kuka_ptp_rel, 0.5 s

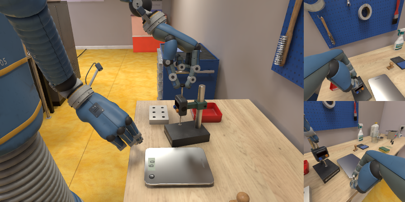R joints 115 15 33 125 40 70 13, 648 -159 74, 42 31 -85, 59 -80 0, 2, tips 26 54 197, 30 94 200, 11 70 109, -19 65 97. L joints 135 -19 11 82 14 -9 19, 828 -71 251, 2 -31 -95, -100 -6 0, 3, tips 26 -53 198, 29 -95 200, 11 -70 107, -19 -66 94. Torso joints 381. Camera 713 -758 528, 0 89 -46, 100 -1 -1

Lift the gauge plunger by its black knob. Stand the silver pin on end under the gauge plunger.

R: PTP_REL {A1 1.68, A2 2.92, A3 -4.03, A4 -12.84, A5 -8.28, A6 -21.34, A7 -14.72}
R: GRIP(0.0)
R: SET_middle({middle_x 0.2, middle_y 2.1, middle_z -4.9})
R: SET_ring({ring_x 0.0, ring_y 2.3, ring_z -4.3})
L: PTP_REL {A1 2.19, A2 0.22, A3 0.10, A4 -0.47, A5 0.06, A6 -2.64, A7 0.24}
L: GRIP(0.0)
L: SET_middle({middle_x 0.2, middle_y -2.6, middle_z -3.7})
L: SET_ring({ring_x -0.1, ring_y -2.1, ring_z -2.9})
